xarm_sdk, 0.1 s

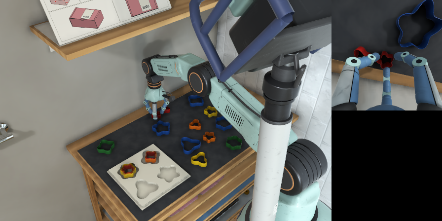R 681 -58 899, 0 0 -100, 23 97 0, 39, tips 0 -27 147, 25 14 147, -24 14 147. Base. Camera -254 628 1823, 62 -49 -62, -64 -77 -3
arm.set_servo_cartesian([680.9, -58.2, 899.4, -180.0, -0.1, 166.6])
arm.set_gripper_position(235)
arm.move_thumb(0.0, -27.0, 147.0)
arm.move_index(24.5, 14.2, 146.8)
arm.move_middle(-23.8, 13.8, 146.8)
base.move(0.0, 0.0, 0.0)

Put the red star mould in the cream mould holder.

arm.set_servo_cartesian([680.9, -58.2, 895.7, -180.0, -0.1, 166.6])
arm.set_gripper_position(118)
arm.move_thumb(0.0, -21.0, 147.0)
arm.move_index(19.5, 11.2, 146.8)
arm.move_middle(-18.8, 10.8, 146.8)
base.move(-0.2, 0.0, 0.0)
